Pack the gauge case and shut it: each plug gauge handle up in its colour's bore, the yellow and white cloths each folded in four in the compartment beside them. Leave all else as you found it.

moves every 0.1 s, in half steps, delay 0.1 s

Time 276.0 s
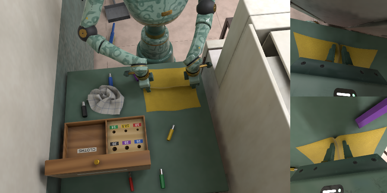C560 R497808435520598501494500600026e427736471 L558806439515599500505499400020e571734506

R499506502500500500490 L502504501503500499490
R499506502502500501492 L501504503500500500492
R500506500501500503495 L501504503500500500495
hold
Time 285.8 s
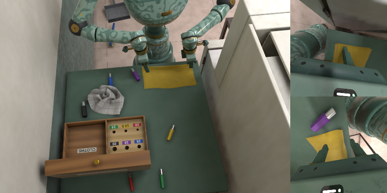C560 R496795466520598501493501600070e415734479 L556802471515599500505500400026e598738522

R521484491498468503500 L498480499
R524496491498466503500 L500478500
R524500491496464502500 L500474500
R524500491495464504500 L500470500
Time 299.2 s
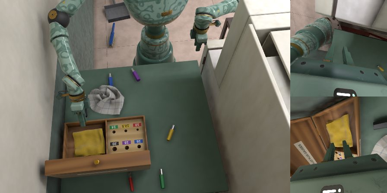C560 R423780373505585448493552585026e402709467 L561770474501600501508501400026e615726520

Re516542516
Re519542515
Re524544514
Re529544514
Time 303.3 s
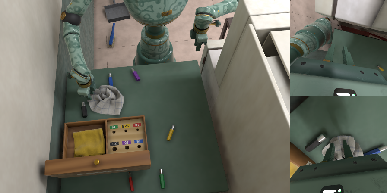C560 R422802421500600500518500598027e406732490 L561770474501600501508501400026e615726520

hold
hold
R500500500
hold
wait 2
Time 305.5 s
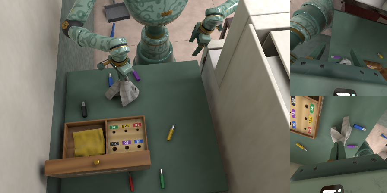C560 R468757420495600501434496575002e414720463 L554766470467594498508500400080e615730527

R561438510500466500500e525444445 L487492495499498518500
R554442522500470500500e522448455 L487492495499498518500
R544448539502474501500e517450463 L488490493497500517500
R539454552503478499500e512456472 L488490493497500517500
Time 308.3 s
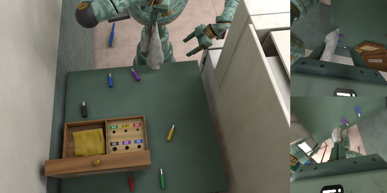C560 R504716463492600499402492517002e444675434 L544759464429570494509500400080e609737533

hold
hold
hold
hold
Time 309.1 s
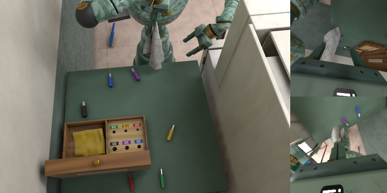C560 R504716463492600499402492517002e444675434 L544759464429570494509500400080e609737533

hold
hold
hold
hold
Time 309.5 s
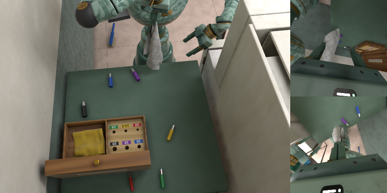C560 R504716463492600499402492517002e444675434 L544759464429570494509500400080e609737533

hold
hold
hold
hold
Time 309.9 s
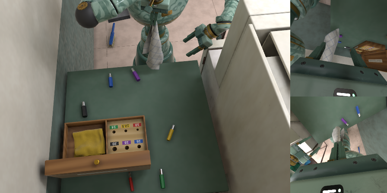C560 R504716463492600499402492517002e444675434 L544759464429570494509500400080e609737533

hold
hold
hold
hold
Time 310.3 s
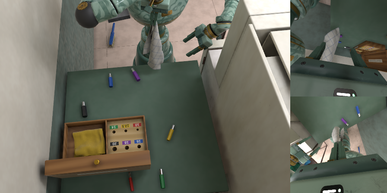C560 R504716463492600499402492517002e444675434 L544759464429570494509500400080e609737533

hold
hold
hold
hold
hold
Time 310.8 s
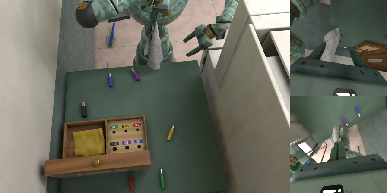C560 R504716463492600499402492517002e444675434 L544758464429570494509500400080e609737533

hold
hold
hold
hold
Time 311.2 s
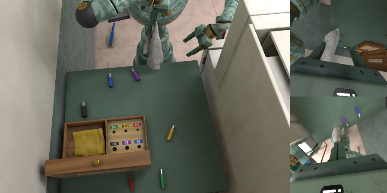C560 R504716463492600499402492517002e444675434 L544759464429570494509500400080e609737533

hold
hold
hold
R500498500500504500500 L500498500500498500460
R500498500500512500500 L498498499502498501460
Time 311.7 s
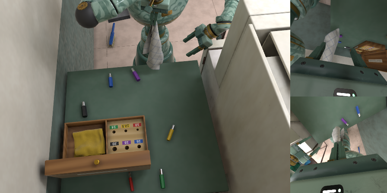C560 R504716463492600499402492517002e444675434 L544759464429570494509500400080e609737533

R500500500499522497500 L497498501502498501465
R500500500499530497500 L496498500501498498500
R500498500500534500500 L493496500504496498500
R500498500500538500500 L493494500504494498500
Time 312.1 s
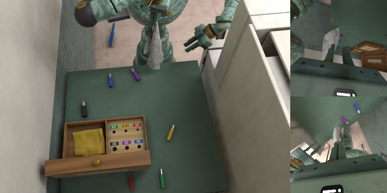C560 R504716462493600500405493531002e443674434 L544758464429570493511501401024e609737533

R501498498500538500500e493492500 L493494500504492498500
R501498498500538500500 L491494499504490498500
R500500500500538500500 L487494499506490497500
R500500500501540498500 L486492501506490497500
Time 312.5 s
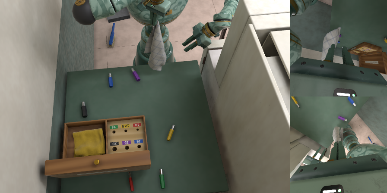C560 R504716462493600502418493557002e442671435 L542757463431571491517504401024e609737532

R499498497501540498500 L487490499506490497500
R500498500500538500500 L489492498506488497500
R500498500500538500500e496494500 L488492500506488497500
R501498498498538499500 L487492499506490497500
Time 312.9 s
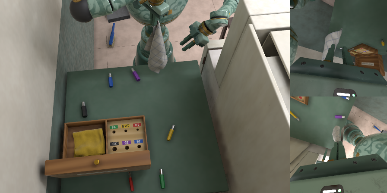C560 R504716462494600504438493578002e441668435 L539756463433574489525508404024e608736531

R501498498500538500500 L487492499507490495500
R500498500500538500500 L487490499507488495500
R500500500501538498500 L486492501506488497500
R500500500501538498500 L487492499506490497500
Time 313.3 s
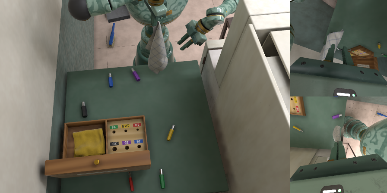C560 R505716461495600506463493593002e440666436 L536754463437576488533513407024e608736528

R501498498500538500500 L487492499506490497500
R501498498498538499500 L488490500506488497500
R501500498500538500500 L488492500506488497500
R500498500500538500500 L488492500507490495500
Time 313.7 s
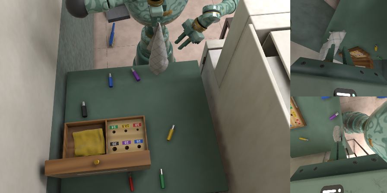C560 R505716461497600507491493599002e438664436 L533752463440578486542516411024e607735525

R500498500500540500500e495498501 L487492499507490495500
R501498498500540500500 L486492501506490497500
R501498498500538500500 L486492501506488497500
R501498498498538499500 L488490500506488497500
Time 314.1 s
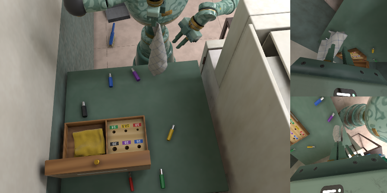C560 R505715460499600508521493597002e437662437 L531751463443581486549520415024e606733522

R501500498499538497500 L488490500506490497500
R500500500501538498500 L487492499506490497500
R501498498500538500500 L487492499507488495500
R501498498500538500500 L487492502507488495500
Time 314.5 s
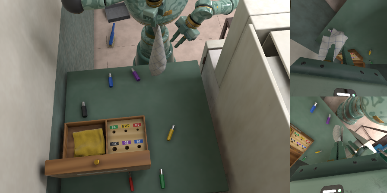C560 R505715460502600508548493587002e435660438 L528749463446583485557522421024e605732518

R501498498500538500500 L487490502506490497500
R499498497498538499500 L488492500506490497500e488496484
R501500498498538499500 L489492498506490497500
R501500498500538500500 L488492500506492497500
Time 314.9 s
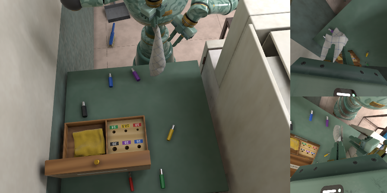C560 R506715459503600506571493570002e434657439 L525747463450586485564524427024e603730514

R501498498501538498500 L490494501505492499500
R501498498501538498500 L493496500504492498500
R500498500500538500500 L495496501
R500498500498534499500 L495496501503496499500
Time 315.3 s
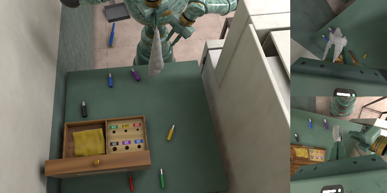C560 R506715459505600506588493547002e433655440 L523746462453587486569526432024e602728511

R501498498498524499500
R500500500500516500500 L498498499
R500500500
hold
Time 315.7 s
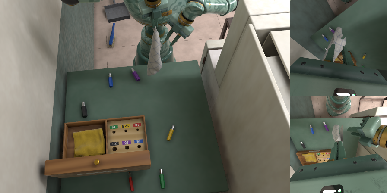C560 R506715458506600504596493529002e433653440 L522746462454587486570527434024e601728510

hold
hold
hold
hold
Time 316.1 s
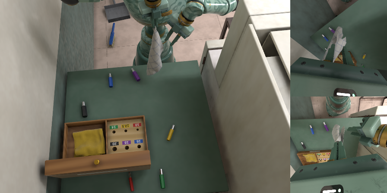C560 R506715458506600504596493528002e433653440 L522746462454587486570527434024e601728510

hold
hold
hold
hold
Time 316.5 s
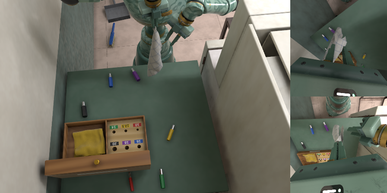C560 R506715458506600504596493528002e433653440 L522746462454587486570527434024e601728510

hold
hold
hold
hold
hold
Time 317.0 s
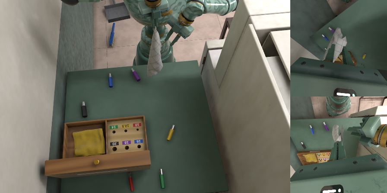C560 R506715458506600504596493528002e433653440 L522746462454587486570527434024e601728510

hold
hold
hold
hold
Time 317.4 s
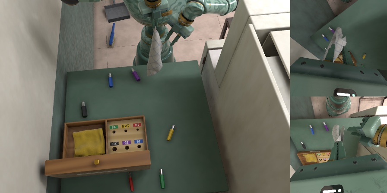C560 R506715458506600504596493528002e433653440 L522746462454587486570527434024e601728510

hold
hold
hold
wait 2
L498504503497494498497
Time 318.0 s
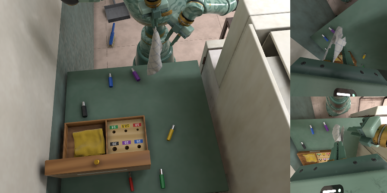C560 R506715458506600504596493528002e433653440 L522746462454587486570527434024e601728510

L493510508493488496500
L487518511490480494500
L484524512483472493500
R499498502500502500500 L483528513482468492500
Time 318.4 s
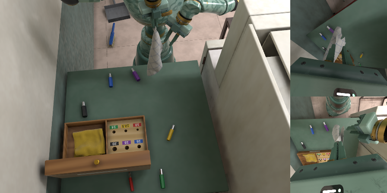C560 R506715458506600504596493528002e433653440 L521748463457588478576522439021e600730512

L483528513482468492500e467538529
L483526506485474494500
L484528500490484497500
L488530493494492499500
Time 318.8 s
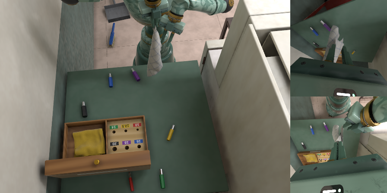C560 R506715458506600504596493527002e433653440 L517754465469585458589511456021e594737517

L488530489
L492522491500500500500
L494514494
hold
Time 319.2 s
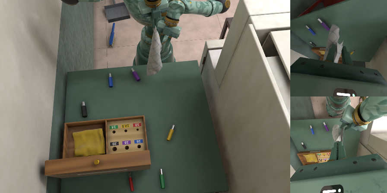C560 R506715458506600504596493527002e433652440 L515760463471585455591509459021e591739519

hold
L500500500
L500500500500500500479
hold
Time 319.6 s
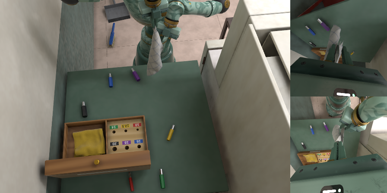C560 R506715458506600504596493527002e433652440 L515761463471585455591509459021e591740519

hold
hold
hold
hold
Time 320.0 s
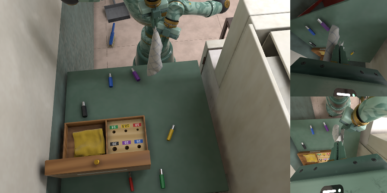C560 R506715458506600504596493527002e433653440 L514761463471585455591509459002e591740519

hold
R498502503502494501500 L502496504501504498500
R498504508503488499500 L507492508504508498500
R494506515504482500500 L511486513509514496500
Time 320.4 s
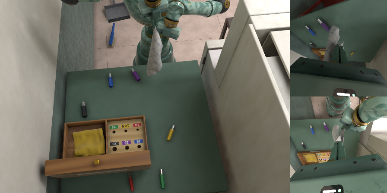C560 R506715459506600505595493529002e433653440 L515761463471585456590509458002e591739519

R489508519509474501500 L517482519513520494500
R487510523511466502500 L519478523515524490500
R486512524512464500500 L518476524517526491500
R486512524510464499500 L520476525517526491500
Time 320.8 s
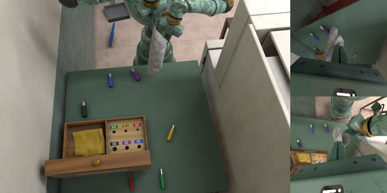C560 R504717462505599511588491546002e432656440 L518757467470589467584509447002e595735515

R486512524509464501500 L520476525517526491500
R486512524511464502500 L522476526518526489500
R486512524512464500500e500526496 L523476525518526489500
R486510524512464500500e503528495 L521476524517526491500
